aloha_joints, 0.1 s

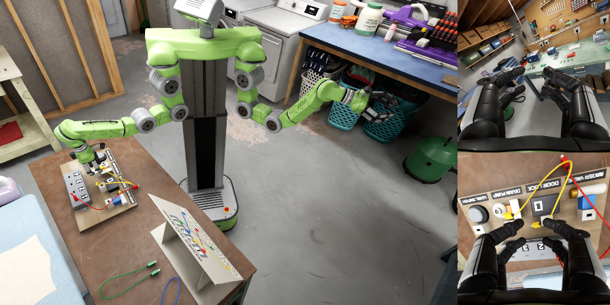R joints 63 -11 90 33 71 -165 -4, 250 -568 156, -10 8 -99, 96 25 -8, 30, tips 18 -23 146, 18 23 147, -18 23 146, -18 -22 147. L joints 40 6 71 75 138 82 -134, 496 640 543, 54 83 -10, 71 -52 -48, 29, tips 18 23 147, 18 -23 146, -18 -23 146, -18 23 146. Torso joints 741. Base. Camera 1129 -162 1078, -68 19 -71, 21 98 6
[0.699, 0.097, 1.243, 1.314, 2.417, 1.428, -2.332, 0.23, 0.018, 0.023, 0.147, 0.018, -0.023, 0.146, -0.018, -0.023, 0.146, -0.018, 0.023, 0.146, 1.107, -0.200, 1.579, 0.573, 1.247, -2.880, -0.074, 0.24, 0.018, -0.023, 0.146, 0.018, 0.023, 0.147, -0.018, 0.023, 0.146, -0.018, -0.022, 0.147, 0.741, 0.000, 0.000, 0.000]

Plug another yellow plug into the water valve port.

[0.699, 0.097, 1.243, 1.314, 2.417, 1.428, -2.332, 0.23, 0.018, 0.023, 0.147, 0.018, -0.023, 0.146, -0.018, -0.023, 0.146, -0.018, 0.023, 0.146, 1.055, -0.187, 1.540, 0.587, 1.162, -2.887, -0.333, 0.24, 0.018, -0.023, 0.147, 0.018, 0.023, 0.147, -0.018, 0.023, 0.147, -0.018, -0.023, 0.147, 0.741, 0.000, 0.000, 0.000]
